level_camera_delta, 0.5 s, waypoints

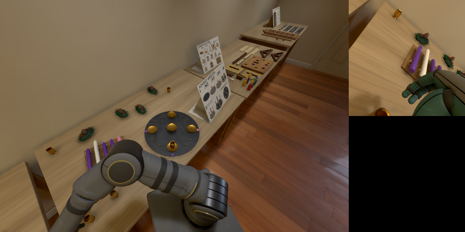R -371 675 62, 0 100 0, -36 0 93, 48, tips 13 9 105, 18 69 106, 3 70 105. Base. Head -22 48. Camera 765, 0 74 67, 100 0 0

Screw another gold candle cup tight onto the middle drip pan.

R498539495499498500497t500503500i500498500m500497500 B500500500
